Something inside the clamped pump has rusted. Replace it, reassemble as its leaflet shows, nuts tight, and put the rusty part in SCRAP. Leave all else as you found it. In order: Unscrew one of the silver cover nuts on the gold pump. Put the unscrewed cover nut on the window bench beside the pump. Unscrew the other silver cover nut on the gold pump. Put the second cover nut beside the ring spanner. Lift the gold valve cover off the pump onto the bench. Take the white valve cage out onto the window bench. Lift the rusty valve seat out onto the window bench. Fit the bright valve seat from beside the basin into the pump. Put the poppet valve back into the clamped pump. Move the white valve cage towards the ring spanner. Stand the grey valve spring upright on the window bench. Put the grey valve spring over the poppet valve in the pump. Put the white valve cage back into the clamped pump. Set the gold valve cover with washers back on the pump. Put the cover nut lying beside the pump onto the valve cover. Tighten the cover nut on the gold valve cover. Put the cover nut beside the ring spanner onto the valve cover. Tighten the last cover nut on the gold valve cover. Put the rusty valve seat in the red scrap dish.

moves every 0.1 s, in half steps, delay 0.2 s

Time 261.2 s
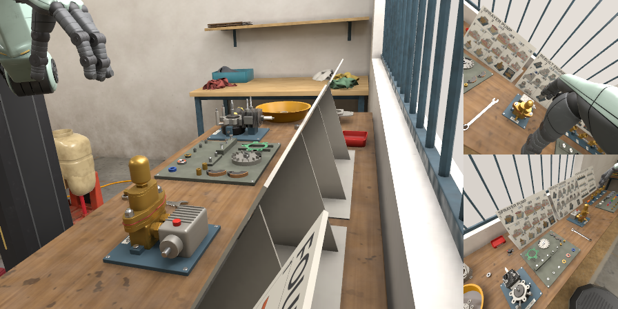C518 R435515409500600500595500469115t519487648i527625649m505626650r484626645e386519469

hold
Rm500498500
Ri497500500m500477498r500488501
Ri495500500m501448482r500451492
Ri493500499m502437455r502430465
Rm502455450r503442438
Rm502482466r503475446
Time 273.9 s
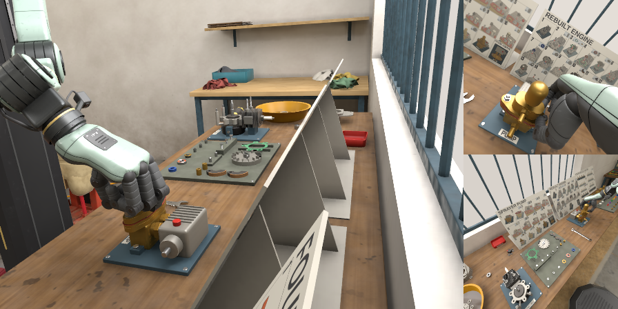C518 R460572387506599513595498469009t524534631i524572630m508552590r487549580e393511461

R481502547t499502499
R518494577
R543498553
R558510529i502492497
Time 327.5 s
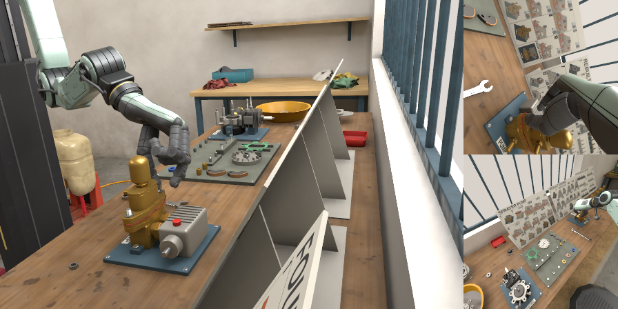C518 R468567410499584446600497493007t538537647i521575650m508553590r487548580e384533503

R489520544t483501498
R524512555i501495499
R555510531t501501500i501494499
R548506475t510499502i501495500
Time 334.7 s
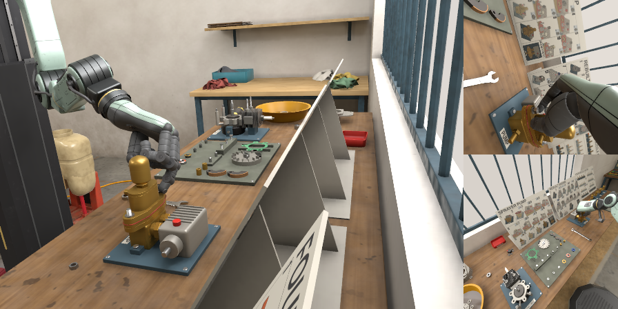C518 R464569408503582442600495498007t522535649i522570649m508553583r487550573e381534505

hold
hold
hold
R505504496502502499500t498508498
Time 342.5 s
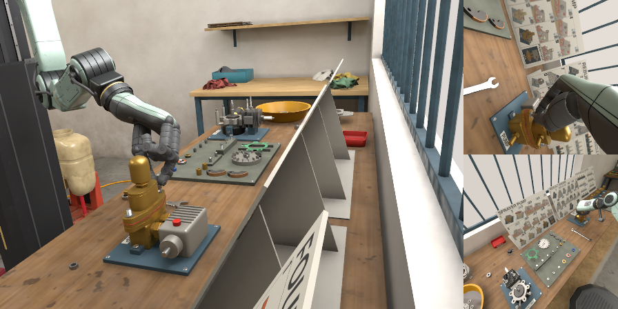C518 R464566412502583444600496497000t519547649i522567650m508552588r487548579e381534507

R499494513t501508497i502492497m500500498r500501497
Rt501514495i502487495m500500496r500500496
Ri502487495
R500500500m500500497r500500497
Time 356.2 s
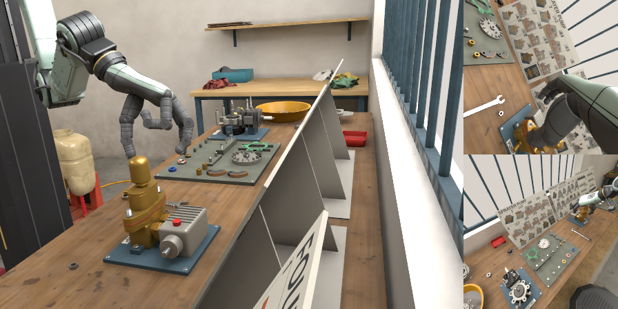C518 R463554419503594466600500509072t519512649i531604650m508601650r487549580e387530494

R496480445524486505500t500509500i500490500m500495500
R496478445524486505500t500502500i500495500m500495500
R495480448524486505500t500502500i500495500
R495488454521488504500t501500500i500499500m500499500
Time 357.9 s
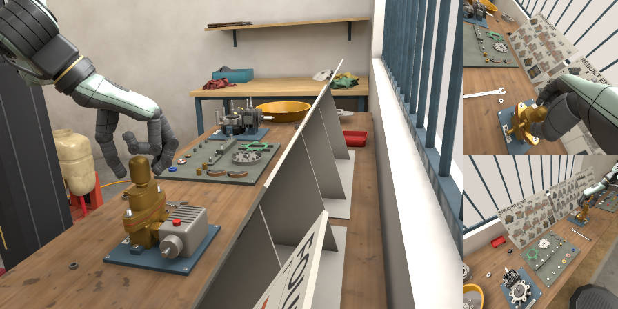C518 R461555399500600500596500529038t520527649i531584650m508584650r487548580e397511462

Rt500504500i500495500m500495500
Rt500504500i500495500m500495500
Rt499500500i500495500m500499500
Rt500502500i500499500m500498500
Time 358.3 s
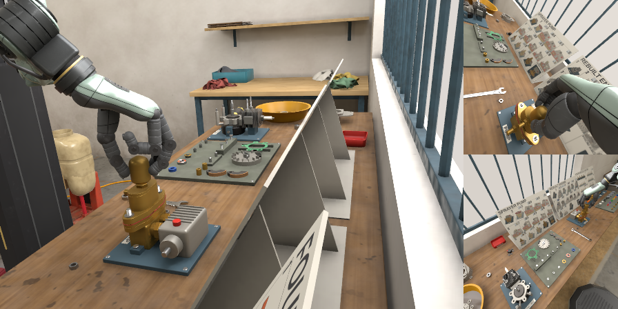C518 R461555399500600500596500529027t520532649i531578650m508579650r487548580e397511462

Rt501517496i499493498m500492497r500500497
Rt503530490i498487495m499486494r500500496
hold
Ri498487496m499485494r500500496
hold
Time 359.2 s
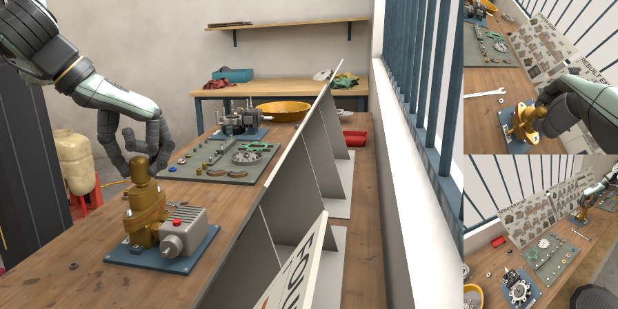C518 R460556399500600500596500529023t520534648i531576650m507577650r487549573e397511462

hold
R500496500r500501497
R500490500
R500484500t503530490i498485495m500484494r500501498
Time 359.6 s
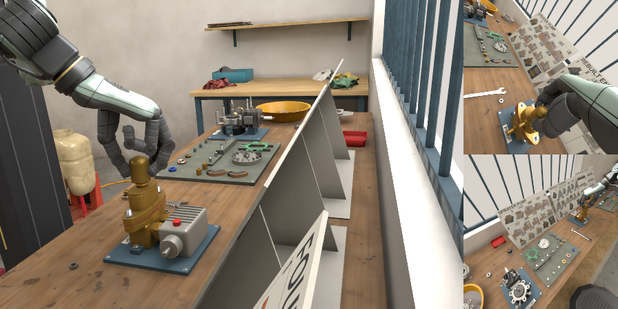C518 R460555399500600500596500529023t520534648i531576650m507577650r487550569e397511462

R500476500t503533487i498483494m500482492r500501499
R500468500t504537485i497481493m500480491
R500454500m499480491
R498448501
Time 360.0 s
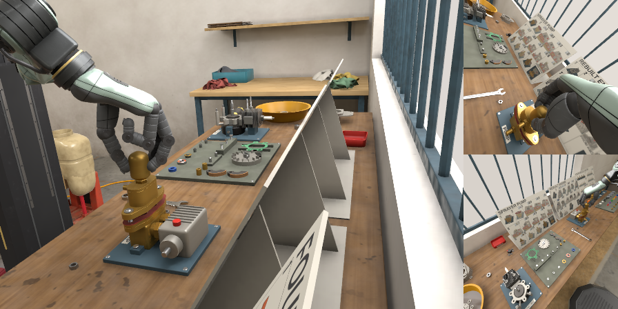C518 R461552399500600500596500529023t520535648i531576650m508578650r487551567e397510461

R493454499t504537485
R482464499
R465476495
R444488492
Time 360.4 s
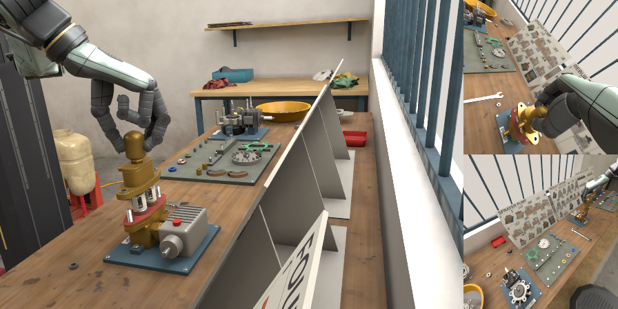C518 R459543398500600500596500529023t520535648i530576650m508577650r487551567e397509460

R423494488
R410498484
R406500484
R411508486
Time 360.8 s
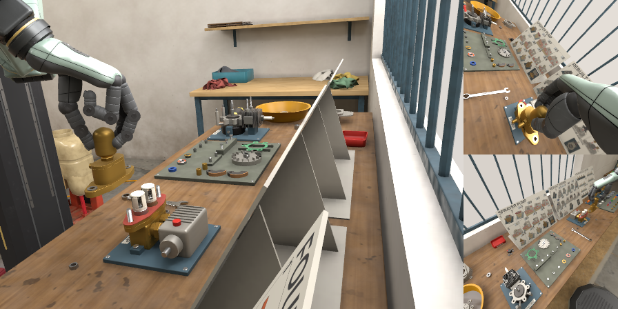C518 R443542396500600500596500529023t520535648i530576650m508577650r487551567e389511459

R427522488
R446538491
R465556495
R481572497
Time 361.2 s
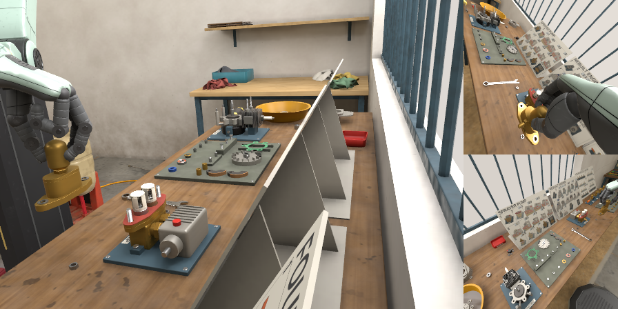C518 R427547393500600500596500529023t520535648i530576650m508577650r487551567e381513460

R491578500
R498572501
R501554502
R501536502
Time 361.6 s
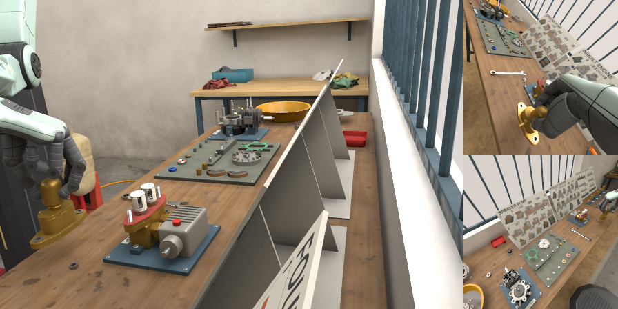C518 R424565392500600501596500529023t520535648i530576650m508577650r487551567e380515462

R499522503
R499516503
R500512500
R500508500
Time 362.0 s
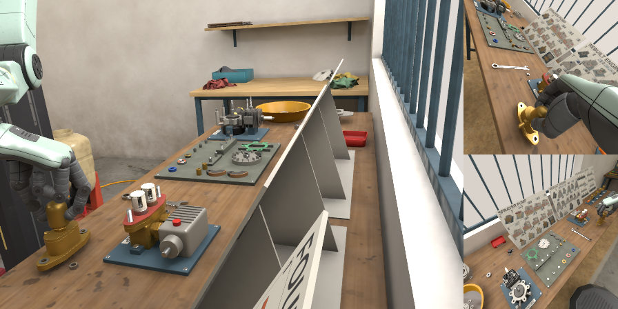C518 R424572392500600500596500529023t520535648i530576650m508577650r487551567e380516463

R500500500
hold
hold
R501502502t502525492i499487496m500487495
Rt500506499i500497499m500497499
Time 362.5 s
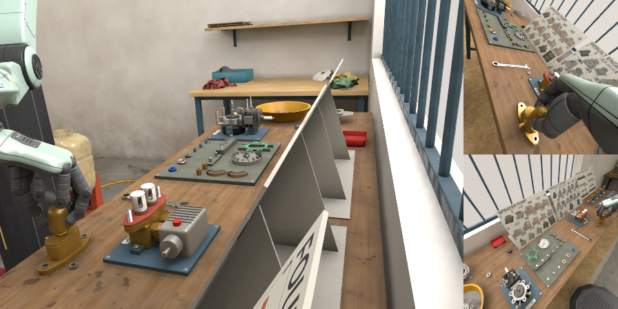C518 R424573392500600500596500529023t520535648i530576650m508577650r487551567e380516463

Rt500499500i500501500m500501500
Ri499501500
Ri499501500m500501500
Rt500500499i500501500m500501500
Rt500498500i500504500m500504500
R500500500t500494500i500508500m500508500r500498504
Rt500492500i500508500r500497507
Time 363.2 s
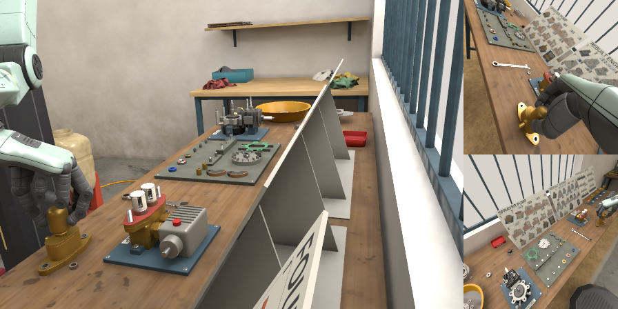C518 R424573392500600500596500529029t520531648i530578650m508580650r487551567e380516463

Rt500495500r500497508
Rt500499500r500499507
Rm500500499r500500505
hold
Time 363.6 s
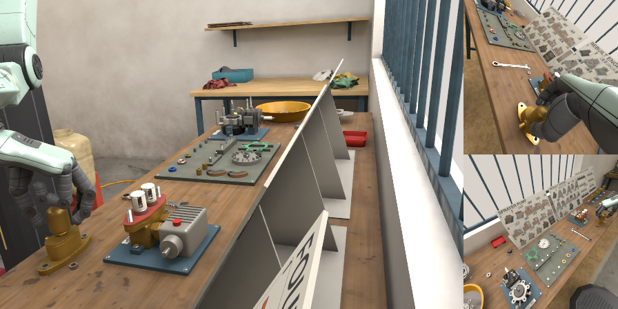C518 R424574392500600500596500529043t520524648i530587650m508587650r487548575e380516463

hold
Rr500500501
hold
R500494500
R500478500
R500460500
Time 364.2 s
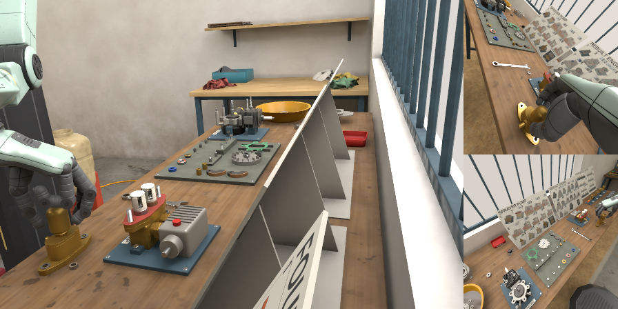C518 R424573392500600500596500529043t520525649i530587650m508587649r487548580e380516463

R500448500500504500500
R503446501500510500500
R512462502502516499500
R525480502501524497500
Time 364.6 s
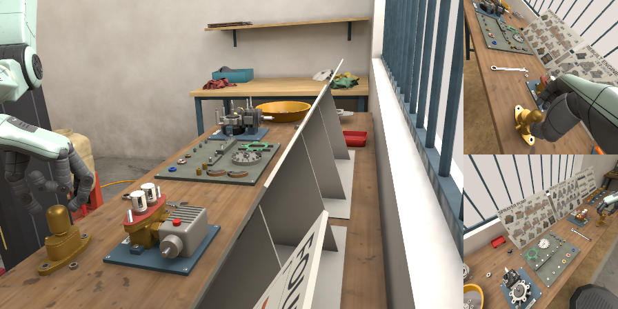C518 R424564392500600500596500527043t520525649i530587650m508587649r487548580e380516463

R538492501499532498500
R545498502499534498500
R550500505500534496500
R550502505500534496500
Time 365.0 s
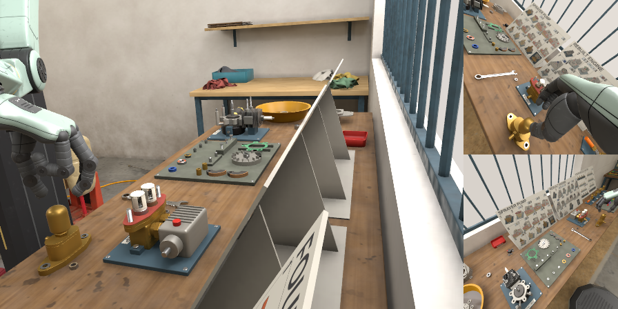C518 R431560393501600500600499506043t520525649i530587650m508587649r487548580e381520468

R552502504498534496500
R547502504499532498500
R540502502499526498500
R529502503499520498500
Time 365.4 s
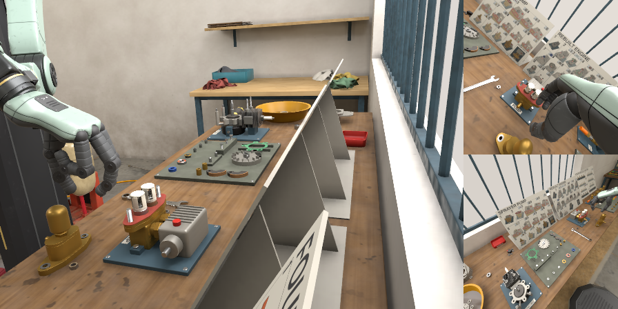C518 R442560393503600500598497480043t520525649i530587650m508587649r487548580e384523475

hold
hold
hold
R500500500
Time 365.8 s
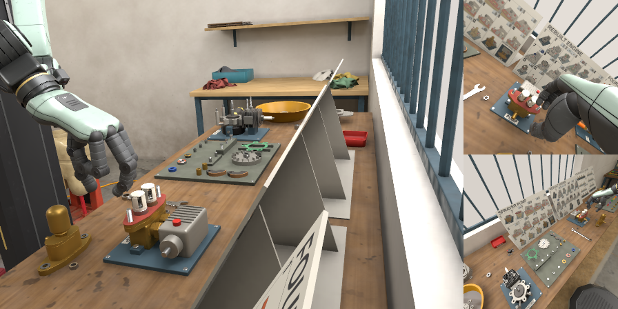C518 R447560394504600499595496469043t520525649i530587650m508587649r487548580e385524477

hold
hold
hold
R510490509t500502500i500498500m500498500
R527484517t500504500m500499500
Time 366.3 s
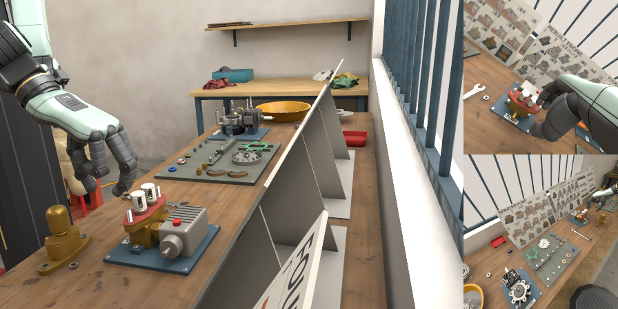C518 R447560394504600499595496469043t520525649i530587650m508587649r487548580e385524477

R551488532t501513498i500494499m500495499r500501497
R569496544t500501500i500499500m501500500r500501500
R557506536t500496500i500501500r500500501
R533514521
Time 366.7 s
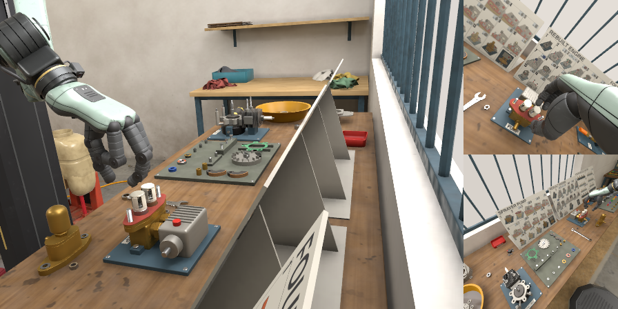C518 R457558400504600499595496469030t520534648i530583649m508584649r487549578e389525480

R513522510499500498500
R501526502
R498526501
R500524500
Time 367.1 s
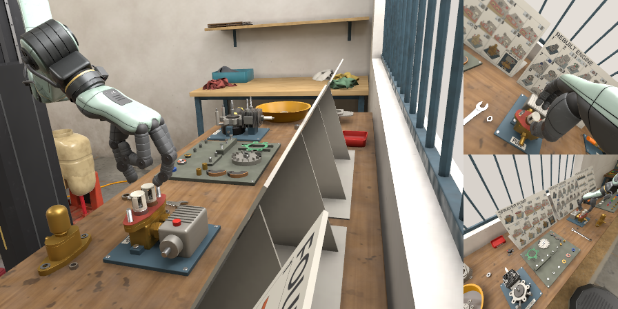C518 R462562403504600499595496469039t520527648i530585650m509586649r487548580e390525482

R500514500
R500504500
hold
hold
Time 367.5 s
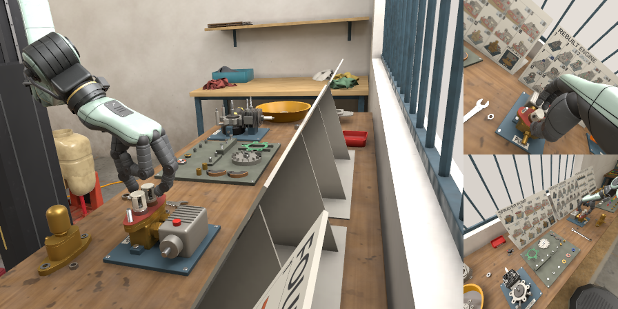C518 R462566403504600499595496469039t520527648i530585650m509586649r487548580e389526483

Rt500503500i500498500m499497500
Rt500504500i500496500m499496500
Rm500496500
Rt500503500i500496500m500496500
Rt500503500i500496500m500496500
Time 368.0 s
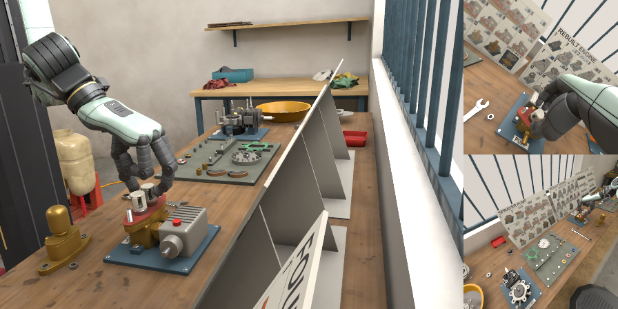C518 R462566403504600499595496469033t520530648i530582650m508583649r487548580e389526483

Ri500496500m500496500
Rt499503500i500496500m500496500
Rt499503500i500496500m500496500
Rt500503500i500496500m500496500
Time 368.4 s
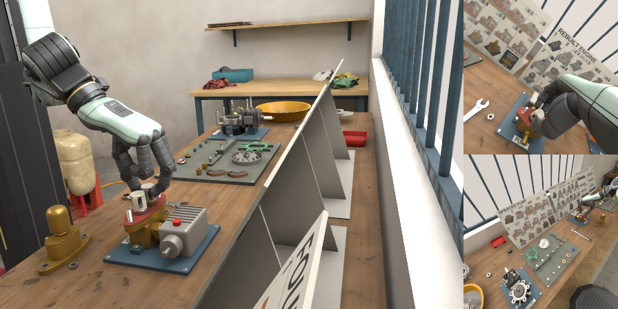C518 R462566403504600499595496469026t520533648i530577650m508578649r487548580e389526483

Rt500503500i500496500m500496500
Rt500503500i500496500m500496500
Rt500499500i500495500m500501500
Rt500502500i500499500m500499500
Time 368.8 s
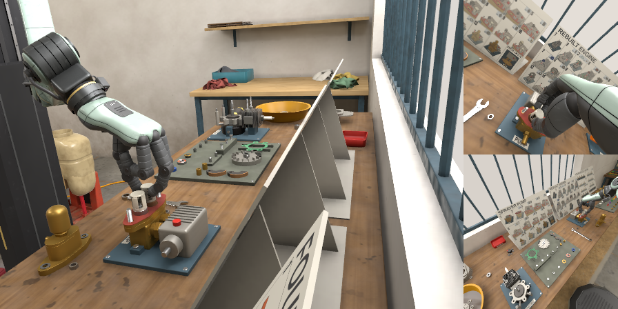C518 R462566403504600499595496469018t519535648i530573650m508573650r487548580e389526483

Rt501507499i500499499m500497499r500500498
Rt501509498r500500496
Ri499498499
Rt500508498i499495499m500495498r500500496
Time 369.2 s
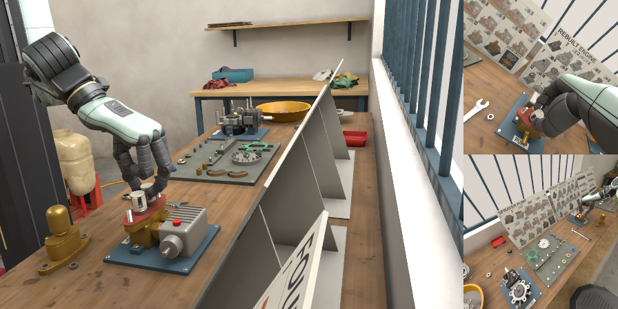C518 R462566403504600499595496469017t520536649i531572650m508573650r487548579e389526483

Rr500500497
Rr500500497
Rr500501497
Rt501508498r500501497
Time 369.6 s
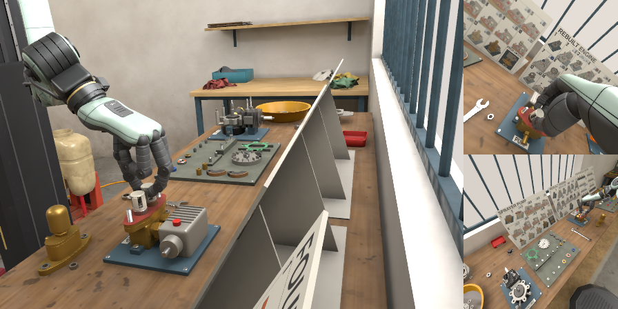C518 R462566403504600499595496469016t520537648i531571650m508573650r487549574e389526483

Rr500501497
Rr500501497
hold
hold
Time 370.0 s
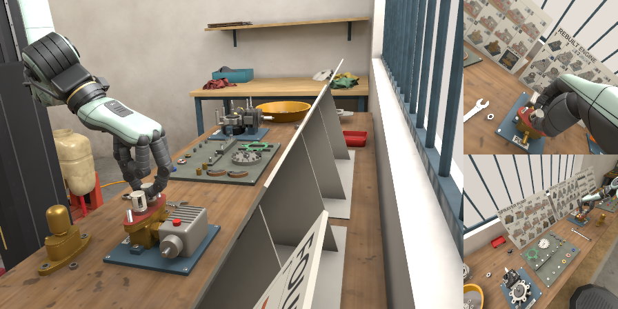C518 R462566403504600499595496469016t520537648i531571650m508573650r487550570e389526483

Rr500502499
R500496500
R500490500
R500480500
R500474500
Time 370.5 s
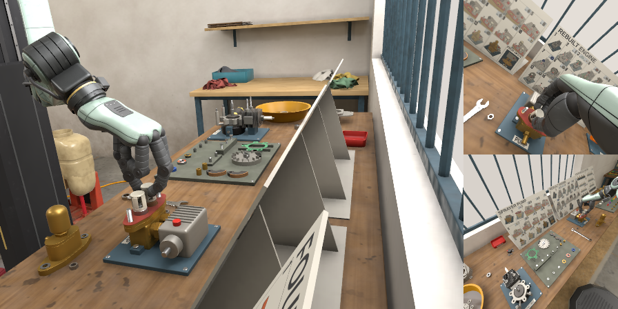C518 R462565403504600499595496469016t520537648i531571650m508573650r487552568e389526483

R498472501
R496472502
R489482505
R477504512
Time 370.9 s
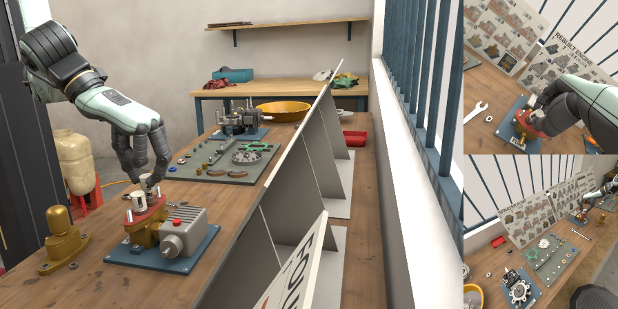C518 R461560403504600499595496469016t520537648i531571650m508573650r487552568e390525482

R459526520
R443542529
R432554534t500509498
R427562534t500511497m500495498
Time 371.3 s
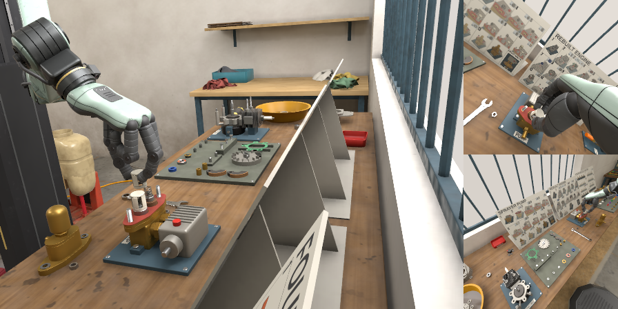C518 R455561406505600498595495469015t520537648i531570650m508572649r487552568e384529488

R437558530
R453552522i499496498
R473546514i499495498
R490540507
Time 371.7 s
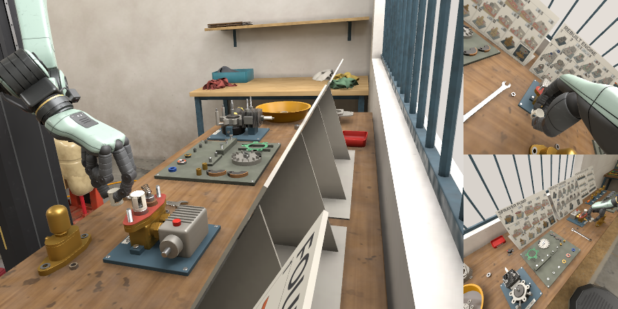C518 R440574413505600498595495469015t520538648i531571650m508573650r487552568e377533499

R498532501m499494498
R500524500
R500518500
R500516500
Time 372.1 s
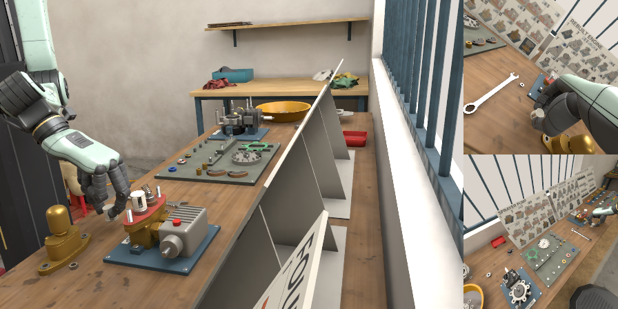C518 R438582414504600499595496469015t520538648i531571650m508572650r487552568e376534500

R500512500
hold
hold
hold
